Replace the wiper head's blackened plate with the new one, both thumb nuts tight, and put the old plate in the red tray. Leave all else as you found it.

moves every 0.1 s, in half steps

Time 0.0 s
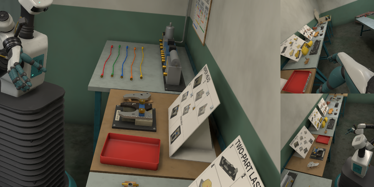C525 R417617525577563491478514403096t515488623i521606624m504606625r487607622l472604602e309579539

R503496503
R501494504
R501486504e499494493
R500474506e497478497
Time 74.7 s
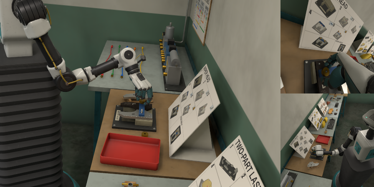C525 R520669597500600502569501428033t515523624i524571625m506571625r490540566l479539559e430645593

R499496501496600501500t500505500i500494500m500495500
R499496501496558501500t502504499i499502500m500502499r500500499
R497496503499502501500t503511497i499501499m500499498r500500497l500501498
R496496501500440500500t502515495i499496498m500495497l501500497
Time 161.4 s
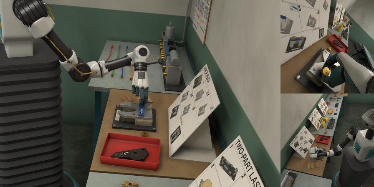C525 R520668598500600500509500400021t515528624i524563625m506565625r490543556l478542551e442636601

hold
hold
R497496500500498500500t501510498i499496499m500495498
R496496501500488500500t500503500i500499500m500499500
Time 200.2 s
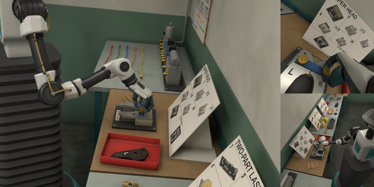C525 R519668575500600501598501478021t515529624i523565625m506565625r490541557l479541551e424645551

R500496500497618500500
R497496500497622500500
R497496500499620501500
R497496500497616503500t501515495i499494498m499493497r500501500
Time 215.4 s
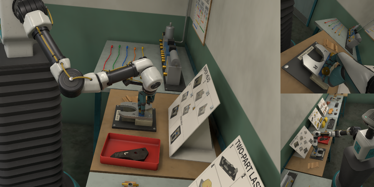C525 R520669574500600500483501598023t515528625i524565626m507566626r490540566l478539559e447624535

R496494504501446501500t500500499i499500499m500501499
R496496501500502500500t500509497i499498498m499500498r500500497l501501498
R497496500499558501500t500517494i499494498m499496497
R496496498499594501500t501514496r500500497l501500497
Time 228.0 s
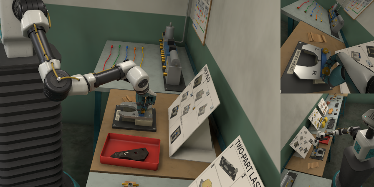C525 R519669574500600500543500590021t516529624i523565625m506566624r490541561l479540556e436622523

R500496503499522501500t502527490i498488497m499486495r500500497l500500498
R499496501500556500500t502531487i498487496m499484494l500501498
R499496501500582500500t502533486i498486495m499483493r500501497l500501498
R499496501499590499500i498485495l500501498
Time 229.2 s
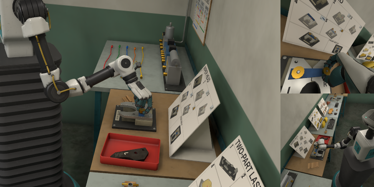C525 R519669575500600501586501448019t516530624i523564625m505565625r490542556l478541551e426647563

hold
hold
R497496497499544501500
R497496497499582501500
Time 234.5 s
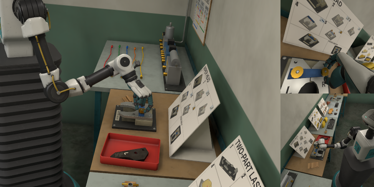C525 R519667575501600500586499450026t506527623i525568625m506569625r490542556l478542551e426647563

R493464501499500487500t507493501i499505500m500504500r500499507l501497506
R473460506498492477500r500499505l500499503
R448458512499482466500i500499500m500499500r500499505l500500502
R430456515498476459500t501501500r500500502l500500502
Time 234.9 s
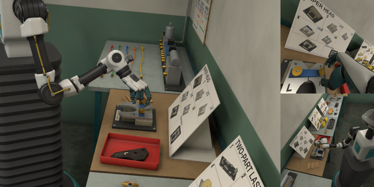C525 R515659575517598500588485455042t514518624i524575625m506575625r490540564l478540557e417649559

R427454515498476456500r500500502
R428454517495476456500
R433456515492476456500l501500501
R438460516492478459500
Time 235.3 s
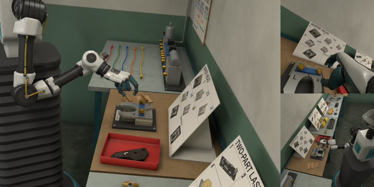C525 R502650578546589502585456470042t515518624i524575625m506575625r490540566l478540559e391649555

R444464516492482461500l501499501
R453470513492486467500
R463478512493488474500
R478488509495492486500
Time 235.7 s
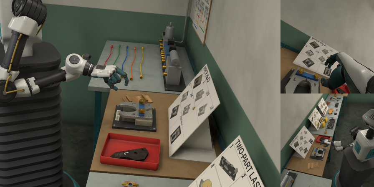C525 R493643580565576503575436482042t515518624i524575625m506575625r490540566l479539560e374644550

R491494508497494494500
hold
hold
hold
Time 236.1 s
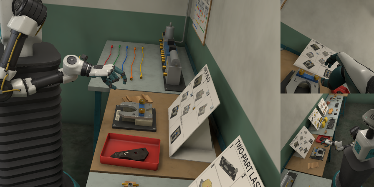C525 R491642581567574504573434484042t515518624i524575625m506575625r490540566l479539560e372642549

hold
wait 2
R504500504
hold
hold
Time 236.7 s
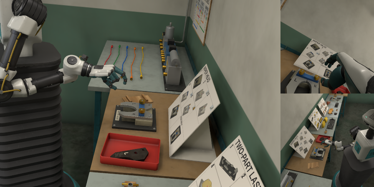C525 R492643581567574504573434484042t515518624i524575625m506575625r490540566l479539560e372643549

hold
hold
hold
hold
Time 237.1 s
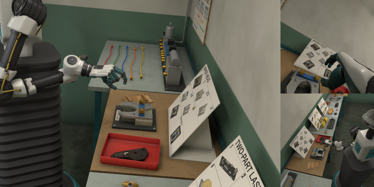C525 R492642581567574504573434484042t515518624i524575625m506575625r490540566l479539560e372643549

hold
hold
hold
hold
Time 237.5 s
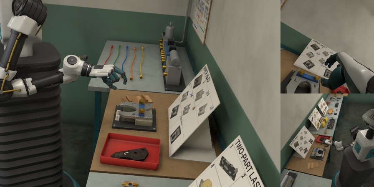C525 R492642581567574504573434484042t515518624i524575625m506575625r490540566l479539560e372643549

done
